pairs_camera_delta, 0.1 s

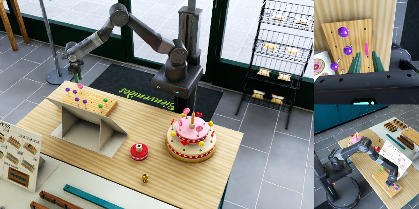R -502 -159 2031, 1 76 65, 39 -60 70, 26. Base. Camera 1346, -1 -76 -65

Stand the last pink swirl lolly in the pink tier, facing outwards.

position x=+0 y=+5 z=+5 | base forward=+0 left=+0 turn_left=+0.0
